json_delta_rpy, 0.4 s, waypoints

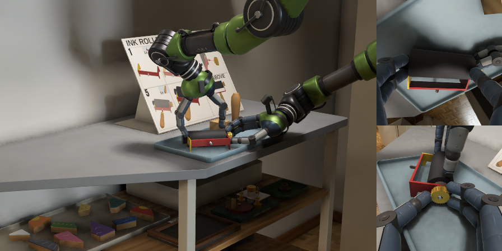R 505 62 29, 60 75 -29, 80 -55 24, 20, tips 0 -19 145, 12 18 147, -12 18 147. L 559 123 58, -8 -11 -99, -56 -82 13, 86, tips 0 52 145, 12 -50 146, -12 -52 146. Base. Camera -484 1368 473, 64 -73 -25, -75 -66 1

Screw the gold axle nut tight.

{"right": {"position": {"x": 1.0, "y": 0.5, "z": -0.8}, "rotation": {"roll": 0.1, "pitch": 0.2, "yaw": 0.1}, "grip": 0.01, "thumb": {"thumb_x": 0.0, "thumb_y": 20.2, "thumb_z": -8.8}, "index": {"index_x": 0.0, "index_y": -15.2, "index_z": -5.6}, "middle": {"middle_x": 0.0, "middle_y": -15.9, "middle_z": -6.2}}, "left": {"position": {"x": -3.1, "y": -0.9, "z": -10.6}, "rotation": {"roll": -1.5, "pitch": 1.5, "yaw": -0.3}, "grip": 0.70, "thumb": {"thumb_x": 0.0, "thumb_y": 0.1, "thumb_z": -0.1}, "index": {"index_x": 0.0, "index_y": -6.7, "index_z": -0.1}, "middle": {"middle_x": 0.0, "middle_y": 2.2, "middle_z": 2.9}}, "base": {"forward": -0.3, "left": 0.0, "turn_left": 0.0}}
